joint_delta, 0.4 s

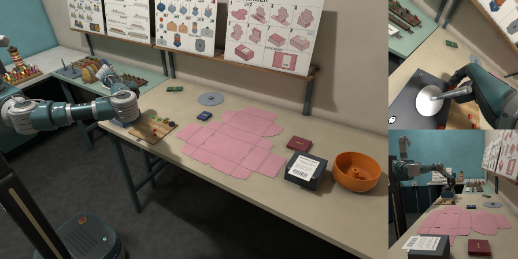R joints 84 44 -86 112 49 -82 77, 566 -97 117, 1 0 -100, 99 -11 1, 8, tips 15 35 124, 24 56 125, 6 59 125, -10 43 56, -22 41 51. Torso joints 652. Base. Camera -199 -1174 834, 60 53 -60, 60 -79 -9

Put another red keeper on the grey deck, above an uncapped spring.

R504501504501506496497506t500497500i500503500m500504500r500499500l501500500 B500500500
